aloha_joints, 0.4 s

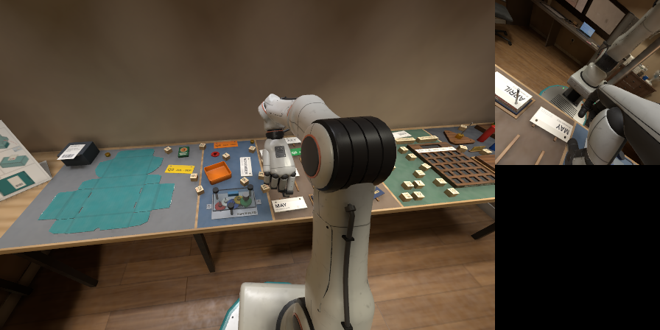R joints -9 23 91 -48 130 133, 491 42 872, 0 -2 -100, -99 -17 0, 34, tips 22 28 162, 22 105 163, 9 62 105, -14 57 94, -30 56 85. Torso joints 362. Base. Camera 24 160 1433, 72 2 -69, 3 -100 0
[-0.161, 0.400, 1.588, -0.840, 2.264, 2.326, 0.25, 0.022, 0.028, 0.162, 0.022, 0.105, 0.163, 0.009, 0.062, 0.105, -0.014, 0.057, 0.094, -0.030, 0.056, 0.085, 0.362, 0.000, 0.000, 0.000]

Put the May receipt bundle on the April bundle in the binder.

[-0.164, 0.424, 1.615, -0.770, 2.177, 2.376, 0.25, 0.022, 0.028, 0.162, 0.022, 0.105, 0.163, 0.009, 0.062, 0.105, -0.014, 0.057, 0.094, -0.029, 0.056, 0.084, 0.362, 0.000, 0.000, 0.000]
